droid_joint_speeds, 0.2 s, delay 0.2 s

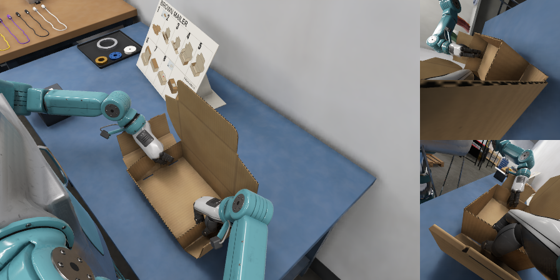R joints 29 32 -41 99 73 -77 -46, 363 -117 836, -18 1 -98, 6 100 0, 0, tips 16 38 124, 21 49 125, 5 50 125. L joints 25 43 -46 109 60 -49 -63, 422 136 839, 43 -3 -90, 7 100 0, 0, tips 14 -38 124, 20 -50 125, 2 -50 125. Torso joints 355. Base. Camera 120 -423 1597, 45 51 -73, 76 -65 0

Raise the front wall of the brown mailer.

[-0.01, 0.00, -0.01, 0.01, -0.03, 0.02, 0.00, 1.00, 0.000, 0.000, 0.000, 0.000, 0.000, 0.000, 0.000, -0.005, 0.001, 0.00, 0.00, 0.00, 0.00, 0.00, 0.00, 0.00, 1.00, 0.000, 0.000, 0.000, 0.000, 0.000, 0.000, 0.000, 0.000, 0.000, 0.000, 0.000, 0.000, 0.00]
